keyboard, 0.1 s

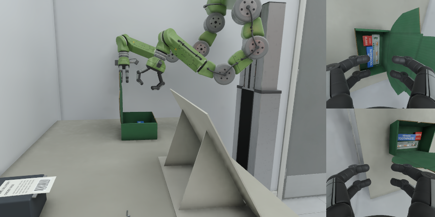R -231 130 1431, 4 96 -28, 14 -29 -95, 43, tips 18 -30 131, 18 29 131, -18 29 131, -18 -30 131. L -79 127 1143, -40 91 -6, -90 -40 -14, 44, tips 18 30 130, 18 -30 131, -18 -30 131, -18 29 131. Base. Camera 364, 0 20 98, 100 -1 0

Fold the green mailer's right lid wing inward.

R> f2 L> f1 x1
